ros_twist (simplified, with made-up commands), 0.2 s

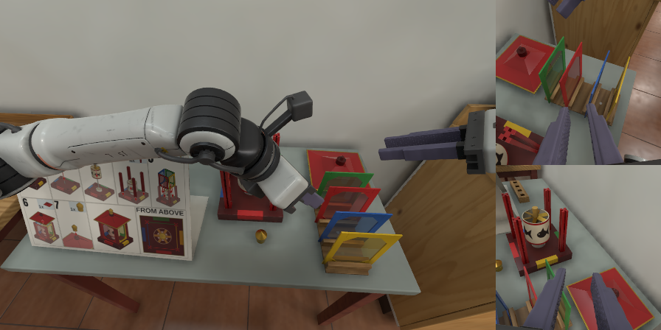R 492 -300 241, 50 64 -59, 79 -61 0, 36. L 388 -117 214, 20 -61 -77, -89 -43 11, 24. Base. Head 0 47. Camera 150 0 550, 69 0 -73, 0 -100 0

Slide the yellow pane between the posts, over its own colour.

right_twist: {linear: {x: 0.000, y: 0.000, z: 0.000}, angular: {x: 0.00, y: 0.00, z: 0.00}}
right_gripper: {position: 0.036}
left_twist: {linear: {x: -0.064, y: -0.125, z: -0.022}, angular: {x: -0.21, y: -0.20, z: -0.65}}
left_gripper: {position: 0.024}
cmd_vel: {linear: {x: 0.000, y: 0.000}, angular: {z: 0.00}}
head: {pan: 0.00, tilt: 0.00}
